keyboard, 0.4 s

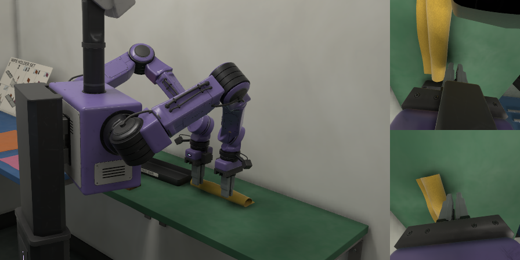R 142 678 1543, 0 100 0, -69 0 -72, 10. L 43 678 1635, 0 100 0, -69 0 -73, 9. Base. Camera 724, 1 29 96, 100 -5 0

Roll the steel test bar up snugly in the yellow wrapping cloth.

R> d12 f16 w13 L> d13 f16 w14
